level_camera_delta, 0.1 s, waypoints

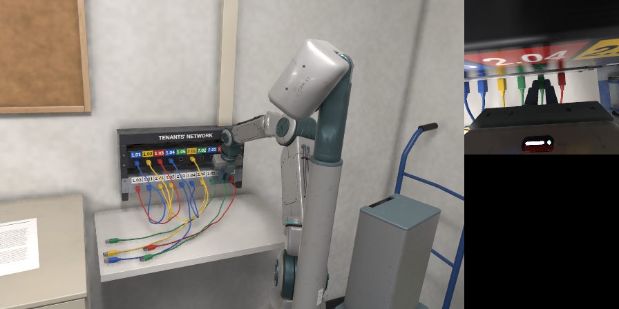R -10 529 1365, -15 91 39, 93 0 37, 13. Base. Camera 660, 2 30 96, 100 -5 0

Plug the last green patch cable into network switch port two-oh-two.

R496499511503500501487 B500500500
